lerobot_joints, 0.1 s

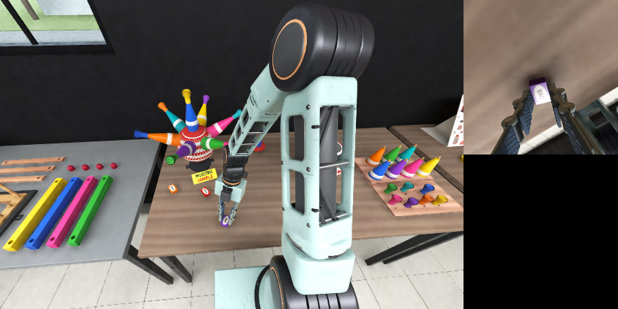R joints 2 30 19 132 5 33 38, 296 128 13, -26 13 -96, -45 -89 0, 26. Torso joints 342. Base. Camera 1 129 661, 70 -5 -71, -7 -100 0
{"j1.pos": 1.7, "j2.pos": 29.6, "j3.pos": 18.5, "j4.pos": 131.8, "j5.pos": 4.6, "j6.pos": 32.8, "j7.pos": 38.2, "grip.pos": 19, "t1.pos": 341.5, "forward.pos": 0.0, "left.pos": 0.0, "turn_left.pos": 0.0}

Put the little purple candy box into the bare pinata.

{"j1.pos": 1.6, "j2.pos": 29.3, "j3.pos": 18.5, "j4.pos": 132.2, "j5.pos": 4.5, "j6.pos": 32.2, "j7.pos": 38.3, "grip.pos": 17, "t1.pos": 341.5, "forward.pos": -0.1, "left.pos": 0.1, "turn_left.pos": 0.0}
